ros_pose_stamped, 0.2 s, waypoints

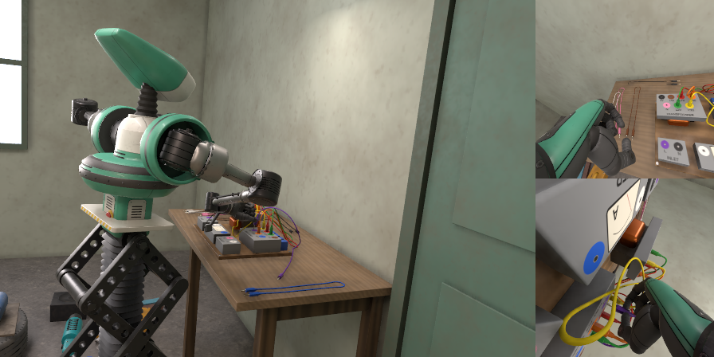R 515 9 104, 74 -59 -33, 62 79 -4, 0, tips 15 37 106, 19 57 110, 6 45 62, -10 44 55, -22 42 50. L 429 355 273, 7 -29 -95, -97 -25 0, 10, tips 17 -29 106, 18 -65 108, 7 -43 74, -10 -40 66, -21 -39 60. Base. Camera -547 -1259 545, 64 75 -16, 77 -64 9
right_pose: {position: {x: 0.5147, y: 0.0090, z: 0.1035}, orientation: {x: 0.255, y: 0.774, z: -0.204, w: 0.543}}
right_gripper: {position: 0.0000}
right_thumb: {thumb_x: 0.0152, thumb_y: 0.0368, thumb_z: 0.1055}
right_index: {index_x: 0.0185, index_y: 0.0567, index_z: 0.1095}
right_middle: {middle_x: 0.0064, middle_y: 0.0451, middle_z: 0.0620}
right_ring: {ring_x: -0.0099, ring_y: 0.0438, ring_z: 0.0555}
right_little: {little_x: -0.0219, little_y: 0.0423, little_z: 0.0504}
left_pose: {position: {x: 0.4289, y: 0.3549, z: 0.2730}, orientation: {x: 0.782, y: -0.604, z: 0.121, w: 0.095}}
left_gripper: {position: 0.0099}
left_thumb: {thumb_x: 0.0172, thumb_y: -0.0292, thumb_z: 0.1062}
left_index: {index_x: 0.0175, index_y: -0.0648, index_z: 0.1076}
left_middle: {middle_x: 0.0065, middle_y: -0.0434, middle_z: 0.0742}
left_ring: {ring_x: -0.0098, ring_y: -0.0400, ring_z: 0.0661}
left_little: {little_x: -0.0213, little_y: -0.0392, little_z: 0.0599}
base: {forward: 0.0000, left: 0.0000, turn_left: 0.000}

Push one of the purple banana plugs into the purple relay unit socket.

right_pose: {position: {x: 0.5177, y: 0.0077, z: 0.1022}, orientation: {x: 0.255, y: 0.773, z: -0.204, w: 0.543}}
right_gripper: {position: 0.0004}
right_thumb: {thumb_x: 0.0192, thumb_y: 0.0478, thumb_z: 0.1005}
right_index: {index_x: 0.0214, index_y: 0.0428, index_z: 0.0996}
right_middle: {middle_x: 0.0065, middle_y: 0.0456, middle_z: 0.0619}
right_ring: {ring_x: -0.0101, ring_y: 0.0440, ring_z: 0.0550}
right_little: {little_x: -0.0218, little_y: 0.0423, little_z: 0.0496}
left_pose: {position: {x: 0.4289, y: 0.3549, z: 0.2728}, orientation: {x: 0.782, y: -0.604, z: 0.120, w: 0.095}}
left_thumb: {thumb_x: 0.0167, thumb_y: -0.0285, thumb_z: 0.1065}
left_index: {index_x: 0.0172, index_y: -0.0653, index_z: 0.1076}
left_middle: {middle_x: 0.0065, middle_y: -0.0434, middle_z: 0.0737}
left_ring: {ring_x: -0.0098, ring_y: -0.0399, ring_z: 0.0661}
left_little: {little_x: -0.0212, little_y: -0.0392, little_z: 0.0594}
base: {forward: 0.0000, left: -0.0001, turn_left: 0.000}
